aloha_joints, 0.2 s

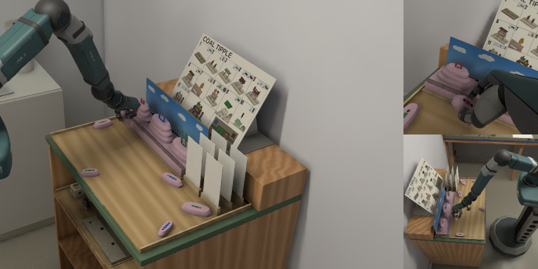R joints -26 55 100 -18 33, 610 305 104, 2 37 -93, 100 1 2, 14, tips 16 26 124, 15 65 125, 7 45 63. Torso joints 807. Camera -8 -1338 1161, 42 73 -54, 89 -46 7
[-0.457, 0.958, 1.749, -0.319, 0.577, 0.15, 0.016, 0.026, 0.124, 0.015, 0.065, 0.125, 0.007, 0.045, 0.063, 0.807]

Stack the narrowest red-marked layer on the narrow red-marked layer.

[-0.484, 0.990, 1.522, -0.108, 0.530, 0.00, 0.018, 0.044, 0.119, 0.018, 0.047, 0.119, 0.007, 0.045, 0.063, 0.807]
